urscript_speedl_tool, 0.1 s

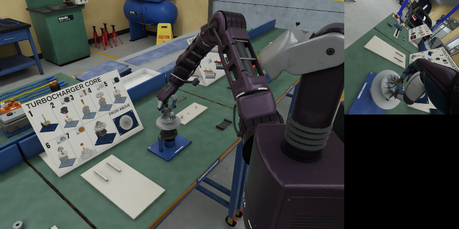R -36 540 865, 0 100 0, -85 0 -52, 4, tips 14 26 91, 15 49 91, 5 37 57, -8 35 50, -18 34 46. Base. Camera 716, -2 54 84, 100 3 0

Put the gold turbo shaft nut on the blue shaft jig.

speedl(in_tool([0.000, 0.000, 0.000, 0.00, 0.00, 0.00]), a=5)
rq_move(225)
set_thumb([-0.001, -0.027, 0.006])
set_index([-0.005, 0.022, 0.001])
set_middle([0.000, 0.000, 0.000])
set_ring([0.000, 0.000, 0.000])
set_little([0.000, 0.000, 0.000])
set_base([0.000, 0.000, 0.00])
